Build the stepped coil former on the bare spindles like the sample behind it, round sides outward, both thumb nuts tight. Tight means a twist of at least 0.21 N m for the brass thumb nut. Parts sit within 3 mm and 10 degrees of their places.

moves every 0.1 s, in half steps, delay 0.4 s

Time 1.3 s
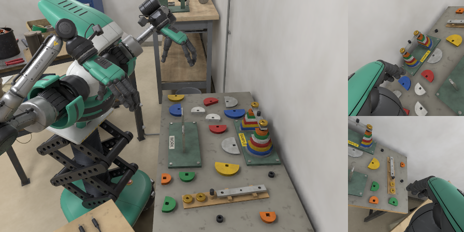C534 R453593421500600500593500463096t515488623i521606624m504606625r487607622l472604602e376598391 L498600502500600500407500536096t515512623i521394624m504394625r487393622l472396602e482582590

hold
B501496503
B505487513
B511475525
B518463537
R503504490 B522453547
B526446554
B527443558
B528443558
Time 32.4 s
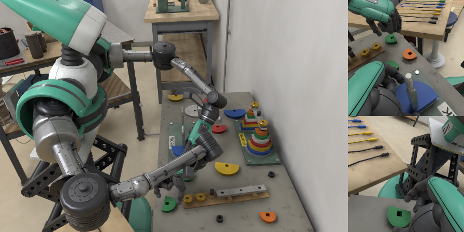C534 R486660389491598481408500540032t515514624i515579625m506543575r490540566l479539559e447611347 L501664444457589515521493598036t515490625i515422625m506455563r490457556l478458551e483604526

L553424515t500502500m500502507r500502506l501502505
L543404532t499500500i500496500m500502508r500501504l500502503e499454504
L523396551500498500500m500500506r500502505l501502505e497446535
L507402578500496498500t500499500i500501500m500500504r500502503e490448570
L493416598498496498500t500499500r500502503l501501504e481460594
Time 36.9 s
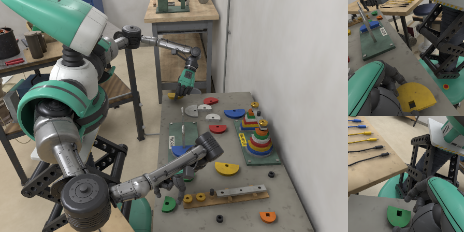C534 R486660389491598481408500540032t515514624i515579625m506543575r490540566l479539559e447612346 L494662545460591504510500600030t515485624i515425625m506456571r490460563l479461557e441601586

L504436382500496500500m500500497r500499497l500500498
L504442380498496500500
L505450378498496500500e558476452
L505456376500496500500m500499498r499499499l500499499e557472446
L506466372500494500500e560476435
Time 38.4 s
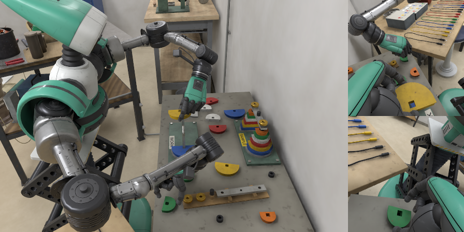C534 R486660389491598481408499540032t515514624i515579625m506543575r490540566l479539559e447612347 L499629455459591502503499600030t515485624i515425625m506455563r490457556l478459551e478588546

hold
hold
hold
hold
L500500502
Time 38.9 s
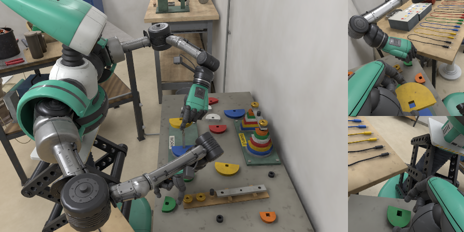C534 R486660389491598481408500540032t515514624i515579625m506543575r490540566l479539559e447612347 L500632445459591500501500600030t515485624i515425625m506455563r490457556l478459551e480588540

hold
L498500500
L498500500
hold
L504502499506498503500
L509508495517496508500t502486499l500499500
L511514492519496507500
L505520495
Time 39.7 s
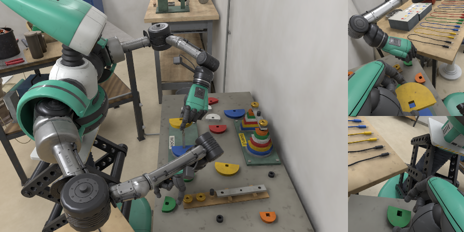C534 R486660389491598481408500540032t515514624i515579625m506543575r490540566l479539559e447612347 L500632445459591500501500600030t515485624i515425625m506455563r490457556l478459551e480588541

L502530500
L500542502
L500550502
L500552500e502520500
L500560498e502522498
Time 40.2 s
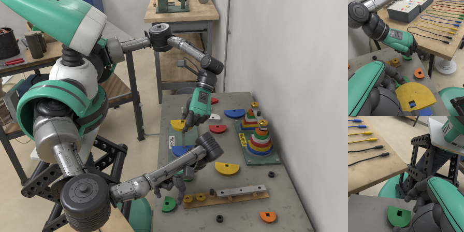C534 R486660389491598481408500540032t515514624i515579625m506543575r490540566l479539559e447612347 L502635445455589508499490599030t515485625i515425625m506455563r490457556l478458551e481588535

L500574500e503530495
L498574500500498500500e503534495
L500560500e501530496
L500534498t501493499i501507499e500516498
Lt501500500i500500501
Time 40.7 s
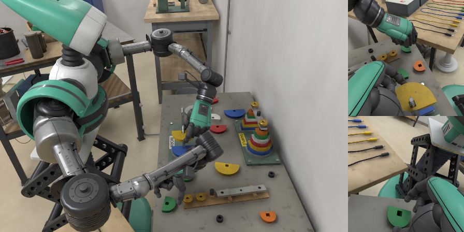C534 R486660389491598481408500540032t515514624i515579625m506543575r490540566l479539559e447612347 L502648445455589508499490600030t515485625i515425625m506455563r490457556l478458551e482593535

Lt500501500i500498500
L498506502i499497500
L506500503t500501500i499496500
L519484505t500501500i499495501
L539470517502498500500t500505499i499490500m500501503r500501502l500501501
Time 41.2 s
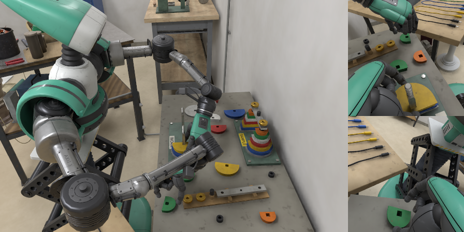C534 R486660389491598481408500540032t515514624i515579625m506543575r490540566l479539559e447612347 L502660445455589507498491600031t516487625i516426625m506455563r490457556l478458551e482599534

L557460534500492500500t500503500i500491500m500500506r500503503l501502505
L564460556500474498500t499501500m500502507r500502506l500501503e489478540
L557462575499452496500t500499500i501499500m500500506r500501504l501502506e477466580
L544468585501434494500i500502500m500500505e460458606
L530476585501424494500r500500502e445454613
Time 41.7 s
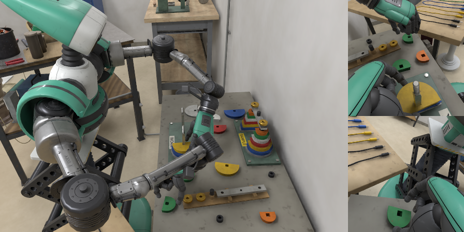C534 R486660389491598481408500540032t515514624i515579625m506543575r490540566l479539559e447612347 L506657446455589508498490599037t515490625i515420626m506456564r490457556l478458551e483599534

L521478580503420492500m500500503r500500502l500500502
L517482578503420494500r500500502
L515488577505418493500r500500502
L513492579505418495500r500500502
L511496577505418495500r500500502e443452538
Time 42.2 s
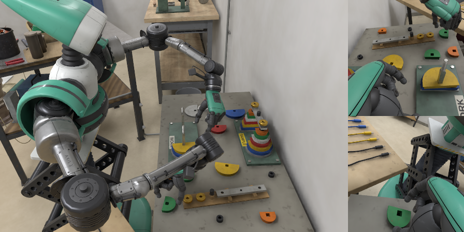C534 R486660389491598481408499540032t515514624i515579625m506543575r490540566l479539559e447611347 L519649462458591491461491592040t515491624i515415625m506456572r490459562l479461558e475590554

L511500577508418497500e457492536
L512506575510418497500e472524532
L517508576510416499500e483522523
L517514576510416499500
L517516576510418501500
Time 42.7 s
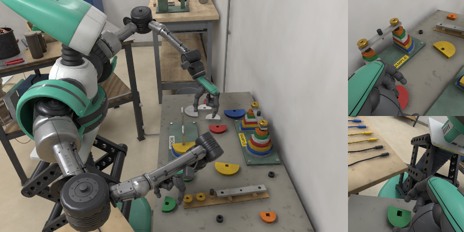C534 R486660389491598481409499540032t515514624i515579625m506543575r490540566l479539559e447612347 L523646482480593470409493541039t515491624i515416625m506457574r490460565l478461559e457576571

L514520575510418503500
L514522573510416503500e530490472
L516524572511416505500e537490465
L516524572511416507500e541494460
L516526570509416507500e543506460
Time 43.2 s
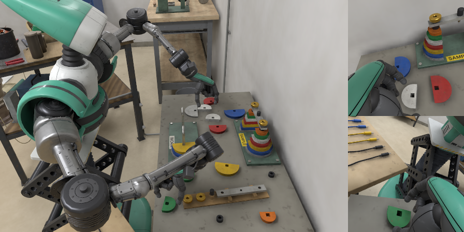C534 R486660389491598481409500540032t515514624i515579625m506543575r490540566l479539559e447612346 L528648504507595471407495463039t515491624i515416625m506457574r490459566l478461559e453580576

Re500504500 L516528569509416507500e542526466
L515526567507418509500e540536468
L515526565505422509500e536528467
L514522555503434508500
L510514541503450506500
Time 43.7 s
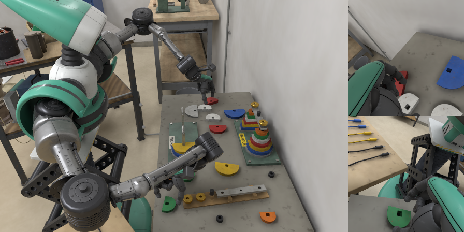C534 R486660389491598481408500540032t515514624i515579625m506543575r490540566l479539559e447612347 L531653521519597486450497413039t515491624i515416625m506457574r490459566l478461559e461579569

L504512526501470504500
L502504512500488502500
hold
hold
hold
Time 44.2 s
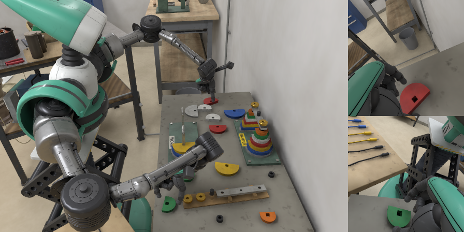C534 R486660389491598481408500540032t515514624i515579625m506543575r490540566l479539559e447612347 L535660539516599503519499402039t515491624i515416625m506457574r490459566l478461559e469586562

L496510503500498500500
L493522507
L493528509
L495528505t499498500i500502500
L498522502t499496500i500505500
L500516500t500496500
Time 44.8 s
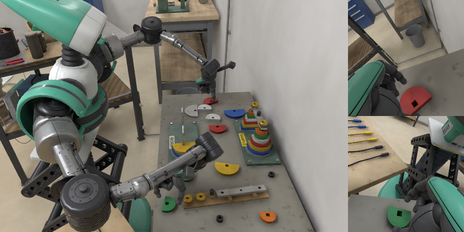C534 R486660389491598481408500540032t515514624i515579625m506543575r490540566l479539559e447612347 L535661541515599504524500403039t515491624i515416625m506457574r490459566l478461559e470587561

L500508500t500496500i500505500
Lt500496500i500505500
Li500505500
Lt500496500i500506500
Lt500496500i500506500
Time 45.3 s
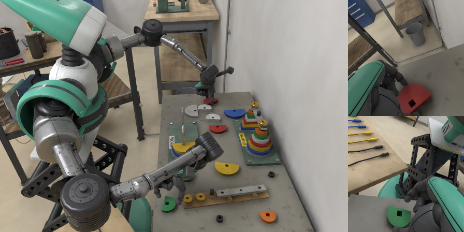C534 R486660389491598481408500540032t515514624i515579625m506543575r490540566l479539559e447612347 L534668542515599504525500403035t515488624i515420626m506457574r490459566l478461559e470590562

L500496498t501497500i501504500m500500499
L499480496t501492499i501509499m500500497r500500498l501500499
L497460492500502500500t501487498i501512497r500500497l501500497
L489438475500512500500m500500497e490464503
L482426454500526500500t501485497i502513497m500500497r500500497
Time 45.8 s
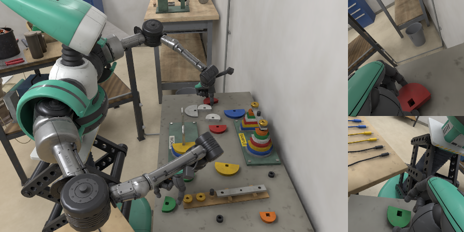C534 R486660389491598481408500540032t515514624i515579625m506543575r490540566l479539559e447612347 L534668542515599504525500403029t515484625i515424626m506457574r490459566l478461559e470590562

L475426439500546500500t501485498i502513498m500500497r500500497l501499498
L473438433500564500500m500500497l501499498
L473448435500574500500t501486498m500500497r500500497l500499498
L475456437500578500500e467474527
L475462439500580500500m500500497r500499497l500500498e465476527
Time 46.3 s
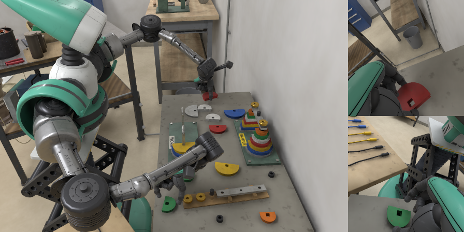C534 R486660389491598481408500540032t515514624i515579625m506543575r490540566l479539559e447612347 L532657537516599502516500401026t515483624i515427625m506456571r490460563l479461556e468584563

L475464437500580500500
L477466437498578500500m500500497l500499498
L477468435498578500500m500499498r499499498
L475470435498578500500e473498522
L475470433498580500500e474498520
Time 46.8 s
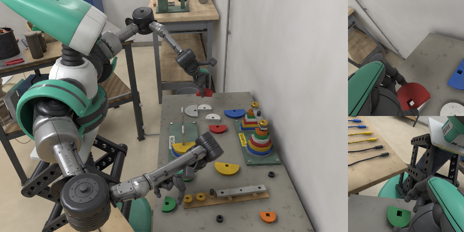C534 R486660389491598481408499540032t515514624i515579625m506543575r490540566l479539559e447612347 L526644519514599493453500412025t515482624i515427625m506456566r490459559l479460554e460577569

L477472433498580500500e482504515
L477476433498578500500e489506510
L477476433498578500500e495502505
L476476431498580500500e502500500
L476478429498580500500e514500488
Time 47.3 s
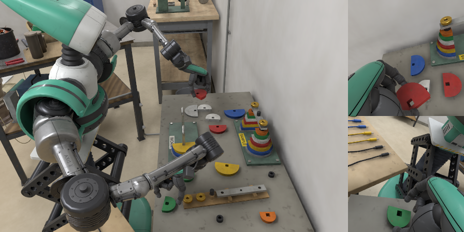C534 R486660389491598481408500540032t515514624i515579625m506543575r490540566l479539559e447612347 L519635501505599486407500464026t515482624i515427625m506455563r490458556l478459552e453576575

L476480429498578500500
L476482429498578502500
L476484427498578502500
L475490425498578502500
L473494425498580500500e555518446
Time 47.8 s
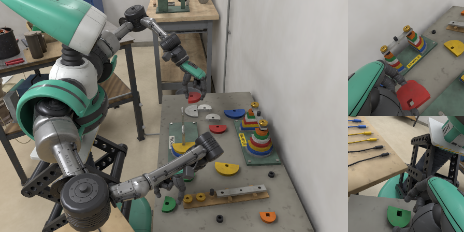C534 R486660389491598481408500540032t515514624i515579625m506543575r490540566l479539559e447612347 L513630485496599486404500528026t515482624i515427625m506455563r490458556l478459552e453577575

L473498425496580501500e558524437
L473504425496578501500e559526427
L476514431498576502500
L477520439498570500500
L482522454498556500500
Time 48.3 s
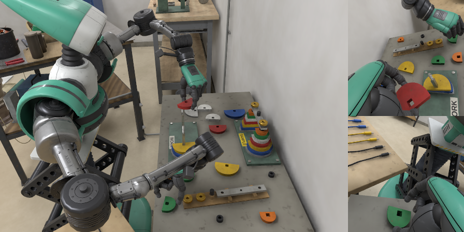C534 R486660389491598481408500540032t515514624i515579625m506543575r490540566l479539559e447612347 L506626464487599494451499587026t515482624i515427625m506455563r490458556l478459552e465580565

L488520471500538500500
L494512489500520498500
L497504496
hold
hold
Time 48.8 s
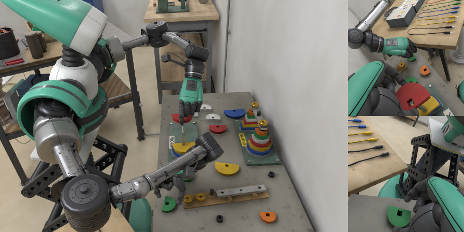C534 R486660389491598481408500540032t515514624i515579625m506543575r490540566l479539559e447612347 L500630448484599502513500599026t515482624i515427625m506455563r490458556l478459552e478588546

L506506497508494499500
L509512495516490496500e501478482
L505520495512492496500e500484488
L500526498504496499500
L500536502501498504500
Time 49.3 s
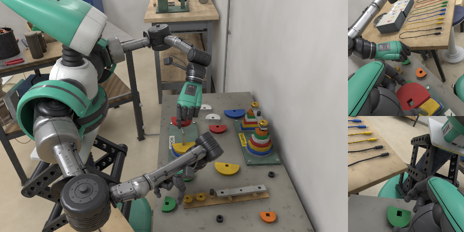C534 R486660389491598481408500540032t515514624i515579625m506543575r490540566l479539559e447612347 L500631446485599503522500598026t515482624i515427625m506455563r490458556l478459552e480589542

L502542502501500508500
L506548499503500520500
L506552497506500529500
L506556497506500527500t503486498m500499499r500499499l500499499e510538468
L504558499503500520500e507534475
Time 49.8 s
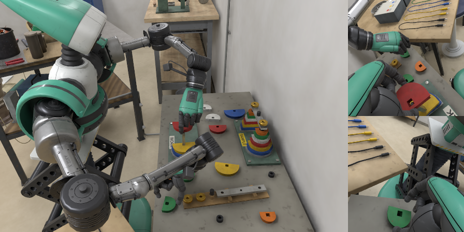C534 R486660389491598481408500540032t515514624i515579625m506543575r490540566l479539559e447612347 L501637446485598510516493598026t515482624i515427625m506455563r490458556l478459552e480588540

L502552500501500510500
L500542500t500490498i500510498
L500524500t500497500i500503500
Lt500501500i500499500
Lt500501500i500498500
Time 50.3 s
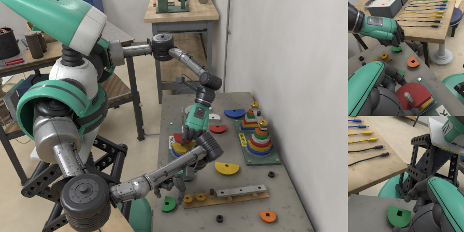C534 R486660389491598481408500540032t515514624i515579625m506543575r490540566l479539559e447612347 L501651446466593513518493598026t517482625i515427625m506455562r490457556l478458551e483598534

L500500502t500501500i500497500
L502484502t500501500i500496500
L506460503t500502500i500496501
L514428510500494500500t499503500i500494500m500501505r500502503l501502503e498464512
L519406522500484500500i500495500m500502507r500502506l500501503e494452527
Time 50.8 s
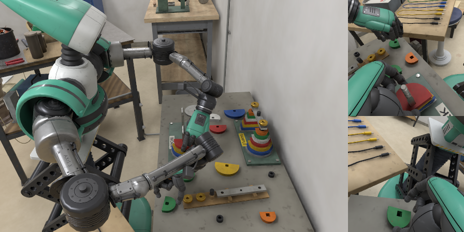C534 R486660389491598481408500540032t515514624i515579625m506543575r490540566l479539559e447612347 L501657446464593513518493598029t517485625i516426625m506454562r490457555l478458551e483601533

L521396533500462500500i500497500m500501508r500501504l500501503e482448559
L518400544500442500500m500501507r500501507l501502505e469444583
L518416556500428500500t499500500i500501500l501502505e455448599
L517434564500422498500m500500503e442450603
L518456572498420498500r500500502e433456598
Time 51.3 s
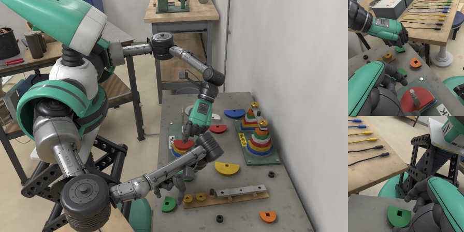C534 R486660389491598481408499540032t515514624i515579625m506543575r490540566l479539559e447612347 L504644448464593511513493599035t516487625i515419625m506456566r490459558l478459553e482595535

L521472578498420498500l500500501
L521492582500420500500l500500501
L519508582502420500500
L519520580502420500500
L519528578502420498500e441490542
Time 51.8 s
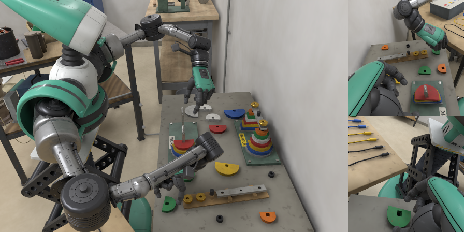C534 R486660389491598481409500540032t515514624i515579625m506543575r490540566l479539559e447612347 L509624462466593487452494588035t515488625i515419625m506456574r490460565l479461558e469582560

L519534576502420498500
L518538574502418498500
L518542572502418500500
L518544570504418499500
L518548568504418499500e513498490
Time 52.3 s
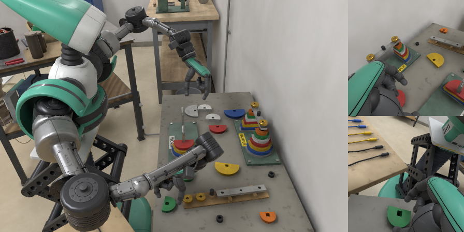C534 R486660389491598481409500540032t515514624i515579625m506543575r490540566l479539559e447612347 L515626482484593468406496534035t515488625i515419625m506456574r490460566l478461559e451578577

L519550566504418499500e526492480
L519552564506418501500
L519552564506418501500
L517556562504418501500
L516558558504418501500
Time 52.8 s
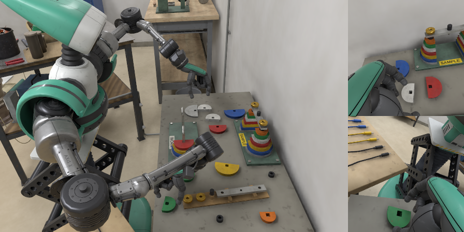C534 R486660389491598481409500540032t515514624i515579625m506543575r490540566l479539559e447612347 L520637501511593466407497463035t515488625i515419625m506456574r490460566l478461559e447580580

Re500498500 L515558552505422503500e555528458
L514554544505430503500
L511544533504444501500
L505530522502462500500
L501514510502480500500
